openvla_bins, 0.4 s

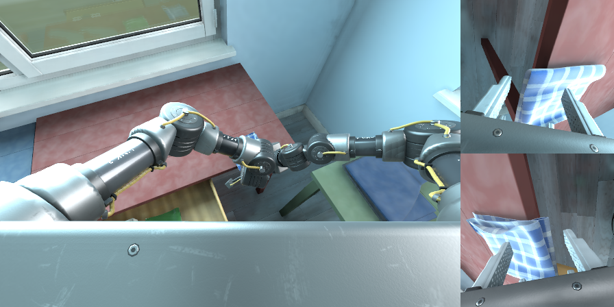R 138 21 804, -37 5 93, 34 94 9, 72. L 63 49 787, -5 -9 100, -34 -94 -10, 72. Base. Head 0 61. Camera 1510, 0 -48 -88

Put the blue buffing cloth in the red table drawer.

128 126 133 153 119 135 168 127 126 132 152 119 133 166 128 128 128 128 128
